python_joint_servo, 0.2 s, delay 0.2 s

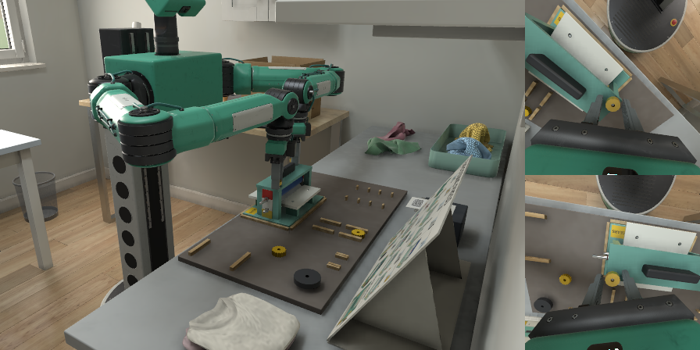R joints 89 34 -87 113 -89 93 61, 505 -99 135, -2 0 -100, -31 95 0, 36. L joints 89 34 -87 120 91 -92 -61, 460 91 136, -1 -1 -100, -54 84 0, 36. Torso joints 553. Base. Camera 998 -1008 546, -48 80 -36, 86 51 1
right.servo_j([1.559, 0.593, -1.522, 1.967, -1.549, 1.619, 1.059])
right.gripper.move(0.036)
left.servo_j([1.552, 0.600, -1.513, 2.099, 1.590, -1.613, -1.070])
left.gripper.move(0.036)
torso.move(0.553)
base.move(0.000, 0.000, 0.000)

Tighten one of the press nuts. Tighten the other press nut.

right.servo_j([1.559, 0.589, -1.518, 1.968, -1.552, 1.630, 0.126])
left.servo_j([1.566, 0.601, -1.523, 2.103, 1.593, -1.600, -0.134])
torso.move(0.551)
